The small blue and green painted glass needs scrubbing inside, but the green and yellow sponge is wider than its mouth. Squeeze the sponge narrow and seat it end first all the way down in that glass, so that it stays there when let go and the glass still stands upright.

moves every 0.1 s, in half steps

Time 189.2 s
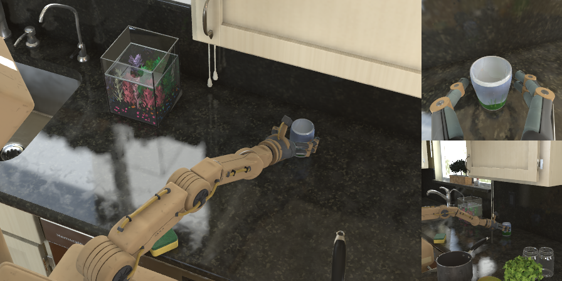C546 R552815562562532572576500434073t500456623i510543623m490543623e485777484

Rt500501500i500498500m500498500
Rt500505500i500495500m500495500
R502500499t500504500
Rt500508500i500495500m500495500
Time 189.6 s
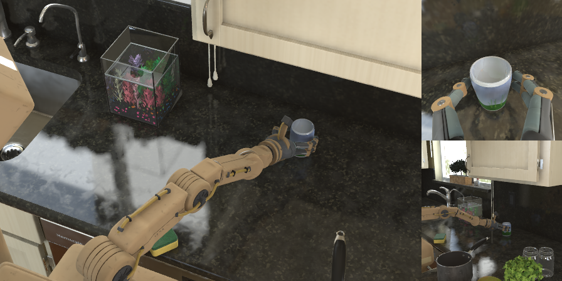C546 R552815562562531572575500434065t500459623i510539623m490539623e484777484

Rt500508500i500495500m500495500
Ri500495500m500495500
Rt500500499i500495500m500495500
Rt500497500i500499500m500499500
Rt500501500i500496500m500496500
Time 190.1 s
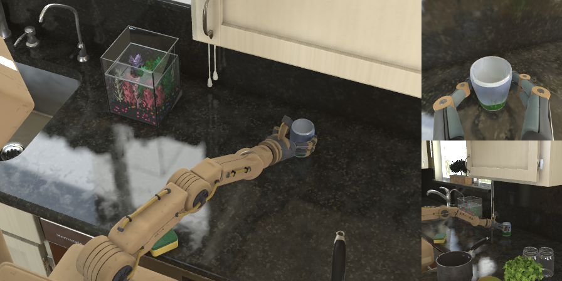C546 R552815562562531572575500434054t500464622i510533623m490533623e485777484

Rt500507499i500493499m500493499
Rt500509499i500492499m500492499
Rt500512498i500489498m500489498
Rm500489499
Ri500490499m500490499
Rt500510499i500492499m500491499
Rt500508499i500493499m500493499
Rt500509499m500492499
Rt500512499i500490499m500490499
hold
R499498498
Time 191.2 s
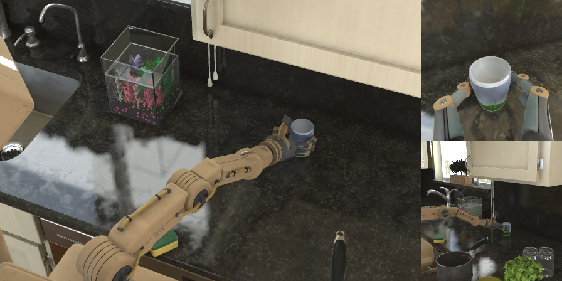C546 R552815562562532572575500434051t500465622i510531623m490531623e485777484

R498496496t500512498
R494494492
R489494485
R483496479
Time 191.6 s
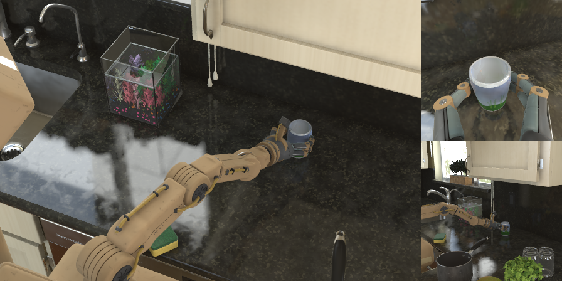C546 R550814560562531572575500434051t500465622i510531623m490531623e484772484

R482498475
R482500475
R483500477
R486502485
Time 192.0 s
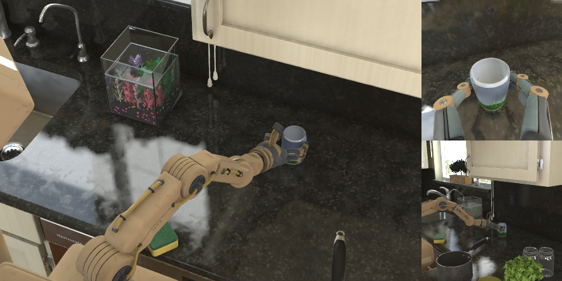C546 R546814554562531572575500434050t500466622i510531623m490531623e483764482

R490506489
hold
R498510496t500509499i500493499m500493499
Rt500503500i500497500m500498500
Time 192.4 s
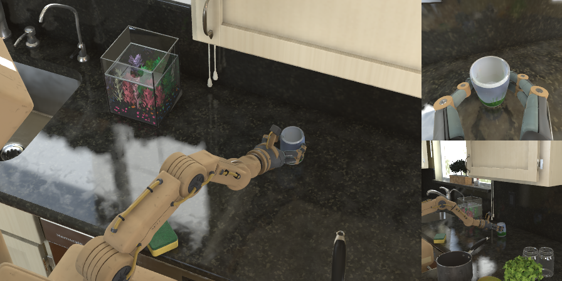C546 R545814553562531572575500434050t500466622i510531623m490530623e483763482

Rt500499500i500501500m500501500
Rt500499500i500501500m500502500
Rt500498500i500502500m500503500
Rt500498500i500502500m500503500
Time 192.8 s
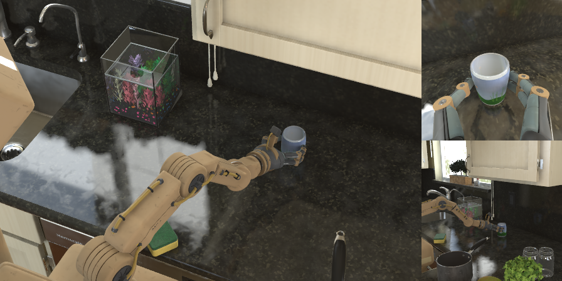C546 R545815553562531572575500434054t500464622i510533623m490532623e483763482

Rt500494500i500508500m500508500
Rt500490500i500512500m500512500
Rt500492500
hold
